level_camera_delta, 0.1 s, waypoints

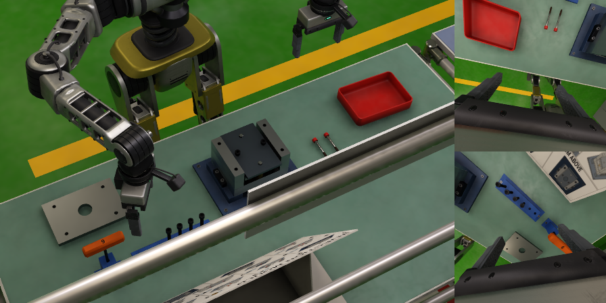R -154 1255 804, 0 100 1, -13 1 -99, 110. L 248 1243 1279, 0 100 -1, -89 -1 -47, 110. Base. Camera 2374, 2 80 60, 100 -2 0

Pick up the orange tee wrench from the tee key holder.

R424500455499586501500 L502500503501500500500 B500500500
